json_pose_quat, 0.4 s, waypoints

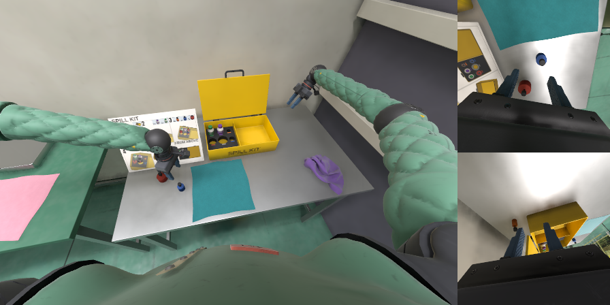R 936 -473 171, -15 52 -84, -99 -13 10, 40. L 522 213 140, 0 -1 -100, -95 31 0, 59. Base. Head -5 52. Camera 140 -1 752, 61 -6 -79, -9 -100 0
{"right": {"position": [0.936, -0.473, 0.171], "rotation": [0.147, -0.712, 0.643, 0.241], "gripper": 0.040}, "left": {"position": [0.522, 0.213, 0.140], "rotation": [0.002, 0.586, -0.810, 0.003], "gripper": 0.059}, "base": [0.000, 0.000, 0.000], "head": [-0.090, 0.905]}

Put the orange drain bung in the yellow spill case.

{"right": {"position": [0.936, -0.482, 0.167], "rotation": [0.151, -0.713, 0.639, 0.246]}, "left": {"position": [0.522, 0.206, 0.142], "rotation": [-0.001, 0.586, -0.810, -0.001]}, "base": [0.010, -0.067, 0.128]}
